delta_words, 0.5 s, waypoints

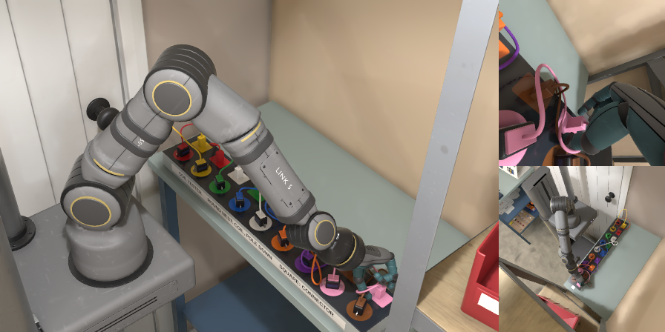R 238 922 753, 24 95 -21, 89 -13 44, 21, tips 14 17 104, 13 63 105, 5 37 63. Base. Camera 1838, 1 65 76, 100 -1 0

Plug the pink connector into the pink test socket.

R left 3 up 13 away 2 tipaway 0 open 5t498494501i500499500m500500501 B500500500
